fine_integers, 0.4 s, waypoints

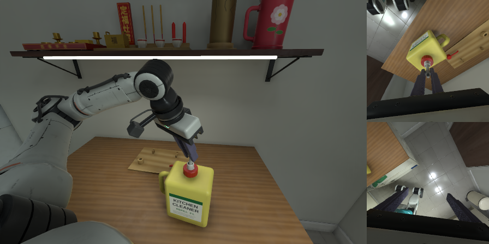R 386 -270 1152, 0 0 -100, 0 -100 0, 128. L 386 302 1059, 42 1 -91, -2 100 0, 17. Base. Head 47 25. Camera 133 67 1329, 62 66 -42, 73 -69 0
38566,-26954,115218,-31416,15,-12,12800,38605,30223,105911,-249,27098,50,1651,0,0,0,8158,4295

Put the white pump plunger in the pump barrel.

38591,-26882,115301,-31418,13,-10,12800,38605,30223,105911,-275,27108,-128,5858,-26,-5,2,8156,4295
